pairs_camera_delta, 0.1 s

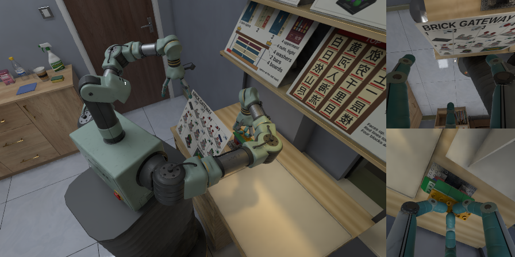R 270 27 1089, 8 71 70, -43 -61 67, 12, tips 0 -15 133, 11 7 133, -11 7 133. L -77 -198 1083, 8 71 70, 76 41 -51, 142, tips 0 82 147, 71 -41 147, -71 -41 147. Base. Camera 944, -8 -71 -70

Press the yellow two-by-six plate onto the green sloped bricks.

R: position x=+0 y=+3 z=+3 grip=-8 thumb thumb_x=+0 thumb_y=+4 thumb_z=+0 index index_x=-4 index_y=-3 index_z=+0 middle middle_x=+4 middle_y=-2 middle_z=+0 | L: position x=+0 y=+0 z=+0 rotation rx=-0.1 ry=+0.0 rz=+0.0 | base forward=+0 left=+0 turn_left=+0.0
